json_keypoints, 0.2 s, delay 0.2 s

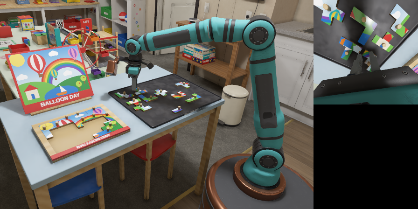R 484 586 847, -1 0 -100, -92 38 1, 22. Camera -649 838 1422, 82 -28 -50, -29 -96 6
{"arm": {"points": [484.2, 585.8, 967.5, 502.9, 578.2, 847.4, 464.3, 594.3, 847.6]}}

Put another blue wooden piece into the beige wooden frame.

{"arm": {"points": [538.6, 552.6, 954.4, 558.0, 544.5, 834.4, 519.4, 560.6, 834.4]}}
